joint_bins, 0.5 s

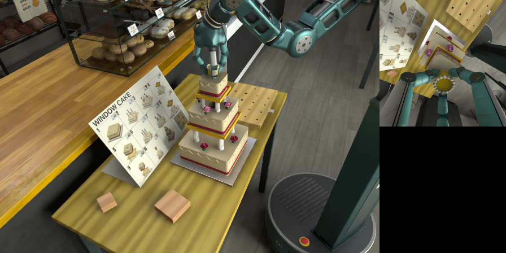R joints -78 46 89 -26 -105 -151, 236 500 344, -2 -4 -100, -82 -57 4, 26, tips 0 -20 152, 19 11 152, -19 11 152. Torso joints 796. Base. Camera -416 917 782, 68 -33 -65, -49 -87 -7

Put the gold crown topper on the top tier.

128 128 128 128 128 128 79 128 116 129 138 133 129 119 133 129 128 128 128 128
